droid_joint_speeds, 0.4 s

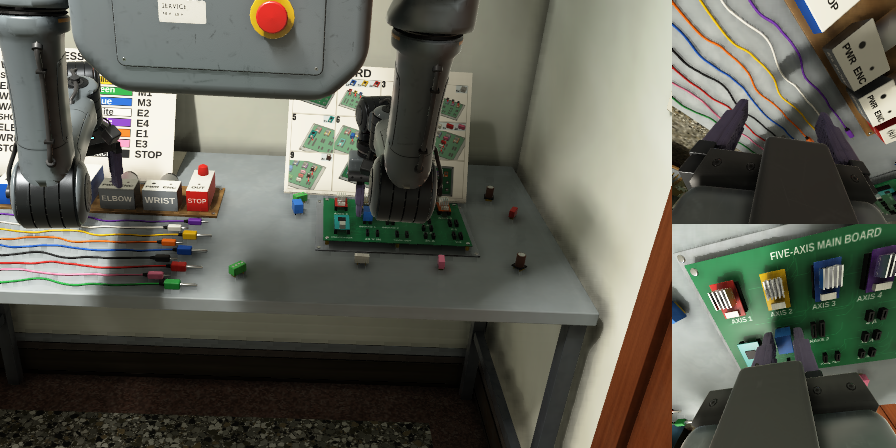R joints 2 -1 2 91 -17 -93 15, 445 -225 46, 0 1 -100, 0 -100 -1, 27. L joints -7 0 10 110 7 -103 23, 380 320 103, 0 0 -100, 64 -77 0, 94. Torso joints 519. Base. Camera -847 -104 696, 88 -4 -47, -1 -100 5

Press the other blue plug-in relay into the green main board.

[0.00, -0.01, 0.01, 0.03, 0.00, -0.03, -0.01, 0.71, 0.00, 0.00, 0.00, 0.00, 0.00, 0.00, 0.00, 0.00, 0.000, 0.000, 0.000, 0.000]
